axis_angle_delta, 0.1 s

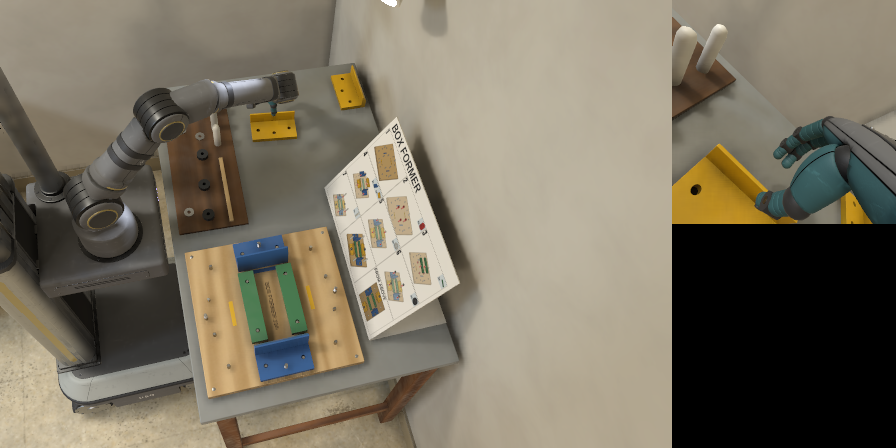R 510 267 72, 0 -1 -100, 10 100 -1, 36, tips 12 15 105, 20 64 106, 6 64 106. Base. Camera 285 -765 1375, 20 44 -88, 96 -26 9

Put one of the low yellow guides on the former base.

position: 0.0 0.1 -3.5; rotation: -0.10 0.97 -0.21 0.1; gripper: 1.2; thumb: 0.0 1.3 0.0; index: 0.0 -1.3 0.0; middle: 0.0 -1.3 0.0
